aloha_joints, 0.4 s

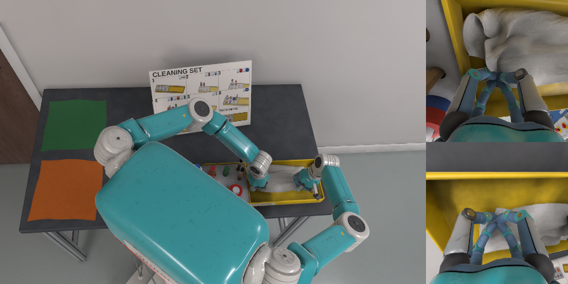R joints 58 37 -71 66 85 -73 -51, 502 -219 821, -13 15 -98, 7 99 14, 5, tips 0 -11 118, 7 0 116, 0 7 116, -8 0 116. L joints 77 4 -96 71 -105 59 87, 397 -79 820, 8 -11 -99, 100 -1 9, 0, tips 0 6 118, 9 0 119, 0 -8 119, -5 0 118. Torso joints 521. Base. Camera -219 -175 2167, 43 23 -87, 59 -80 8
[1.346, 0.064, -1.683, 1.234, -1.832, 1.028, 1.519, 0.00, 0.000, 0.006, 0.118, 0.009, 0.000, 0.119, 0.000, -0.008, 0.119, -0.005, 0.000, 0.118, 1.018, 0.650, -1.236, 1.145, 1.482, -1.273, -0.886, 0.04, 0.000, -0.011, 0.118, 0.007, 0.000, 0.116, 0.000, 0.007, 0.116, -0.008, 0.000, 0.116, 0.521, 0.000, 0.000, 0.000]

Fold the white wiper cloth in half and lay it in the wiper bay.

[1.340, 0.059, -1.687, 1.224, -1.832, 1.026, 1.513, 0.00, 0.000, -0.005, 0.111, -0.014, 0.000, 0.104, 0.000, 0.013, 0.104, 0.014, 0.000, 0.104, 1.023, 0.635, -1.234, 1.111, 1.485, -1.275, -0.904, 0.10, 0.000, -0.014, 0.121, 0.012, 0.000, 0.120, 0.000, 0.012, 0.120, -0.012, 0.000, 0.120, 0.521, 0.000, 0.000, 0.000]
